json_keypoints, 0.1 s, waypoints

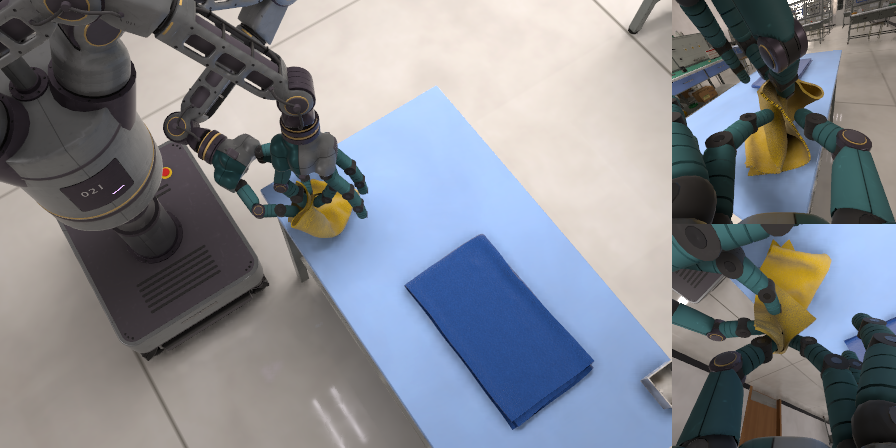R 478 424 954, 21 -11 -97, 57 82 3, 2, tips 0 -18 233, 37 124 232, 0 12 235, -37 124 232. L 435 403 902, 88 43 -17, 40 -89 -20, 35, tips 0 33 232, 37 -164 207, 0 -30 235, -37 -164 207. Camera 1093 176 2396, -34 17 -93, 54 84 -5
{"right": {"points": [452.6, 437.7, 1070.3, 471.9, 415.2, 953.5, 484.6, 433.2, 954.2], "thumb": [0.0, -18.1, 233.3], "index": [36.8, 123.8, 231.9], "middle": [0.0, 12.2, 235.1], "ring": [-36.8, 124.1, 232.4]}, "left": {"points": [329.1, 350.6, 923.0, 446.1, 378.3, 896.8, 424.2, 427.3, 907.9], "thumb": [0.0, 33.1, 231.9], "index": [36.8, -164.3, 206.6], "middle": [0.0, -30.0, 234.5], "ring": [-36.8, -164.2, 206.5]}}

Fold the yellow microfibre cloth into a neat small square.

{"right": {"points": [452.2, 437.4, 1070.2, 472.6, 416.1, 953.5, 484.0, 432.6, 954.2], "thumb": [0.0, -7.4, 229.1], "index": [36.9, 123.9, 232.8], "middle": [0.0, 0.3, 230.4], "ring": [-36.9, 124.4, 232.5]}, "left": {"points": [329.8, 349.4, 922.7, 447.0, 376.8, 896.5, 424.8, 426.3, 907.7], "thumb": [0.0, 33.4, 232.2], "index": [36.9, -163.5, 206.8], "middle": [0.0, -30.4, 234.8], "ring": [-36.9, -164.8, 206.6]}}
